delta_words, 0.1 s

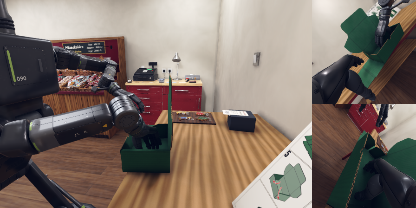R -37 322 514, 24 97 -3, 21 -2 98, 78, tips 14 0 125, 20 92 126, 4 93 126, -13 94 122, -27 93 108. L -131 249 769, 31 94 -13, -80 33 50, 96, tips 15 12 123, 22 -106 124, 4 -106 125, -12 -107 122, -28 -104 102. Base. Camera 1189, 0 25 97, 100 2 0

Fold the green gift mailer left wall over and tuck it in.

R left 1 down 18 near 2 tipnear 2 tipleft 1 open 1t501500500i501501500m500500500r500500500l500502500 L left 27 down 38 away 11 tipnear 7 ccw 12 tipright 2 close 1t500500500i500501500m500500500r500500500l500500500 B500500500
